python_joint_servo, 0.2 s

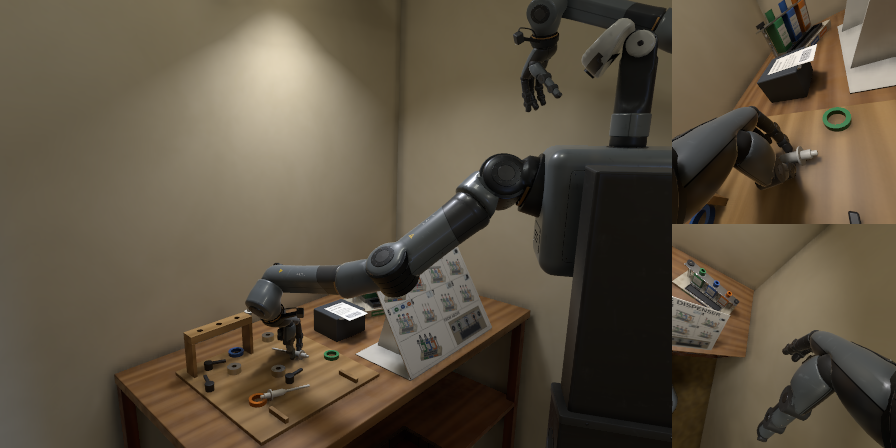R joints 143 30 -81 62 -69 104 -149, 387 117 690, -7 -39 -92, 89 39 -23, 96, tips 17 -13 122, 29 106 123, 6 107 125, -18 107 121. L joints -30 42 50 58 90 -71 -71, 111 720 28, 2 -14 -99, -100 -10 0, 6, tips 16 -30 123, 25 -59 124, 6 -45 63, -14 -43 56. Torso joints 791. Base. Camera -967 267 653, 93 29 -23, 29 -96 -1
right.servo_j([2.497, 0.531, -1.409, 1.089, -1.202, 1.823, -2.598])
right.gripper.move(0.096)
right.move_thumb(0.017, -0.013, 0.122)
right.move_index(0.029, 0.106, 0.123)
right.move_middle(0.006, 0.107, 0.125)
right.move_ring(-0.018, 0.107, 0.121)
left.servo_j([-0.529, 0.738, 0.869, 1.005, 1.570, -1.231, -1.236])
left.gripper.move(0.006)
left.move_thumb(0.016, -0.030, 0.123)
left.move_index(0.025, -0.059, 0.124)
left.move_middle(0.006, -0.045, 0.063)
left.move_ring(-0.014, -0.043, 0.056)
torso.move(0.791)
base.move(0.000, 0.000, 0.000)

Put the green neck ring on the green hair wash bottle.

right.servo_j([2.497, 0.533, -1.408, 1.092, -1.202, 1.823, -2.597])
right.move_index(0.029, 0.106, 0.124)
left.servo_j([-0.547, 0.733, 0.876, 1.038, 1.571, -1.235, -1.216])
left.gripper.move(0.013)
left.move_thumb(0.017, -0.024, 0.123)
left.move_index(0.026, -0.067, 0.124)
left.move_middle(0.006, -0.044, 0.067)
left.move_ring(-0.014, -0.041, 0.060)
